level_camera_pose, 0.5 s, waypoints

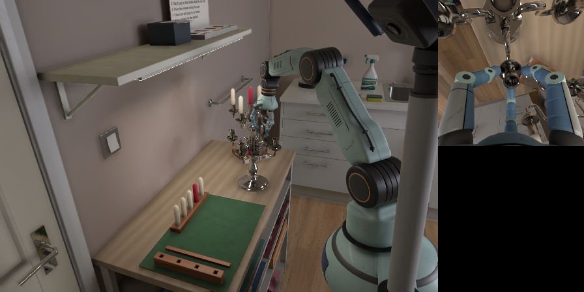R 174 537 1293, -10 99 -1, -37 -3 93, 41, tips 0 -29 147, 25 14 146, -24 14 146. Base. Camera 775, -2 43 90, 100 4 0
R544634573490599499463497593041t500500500i500500500m500500500 B500500500

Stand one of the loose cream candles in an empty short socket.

R542624572488599498463497593040t500501499i500501500m500499500
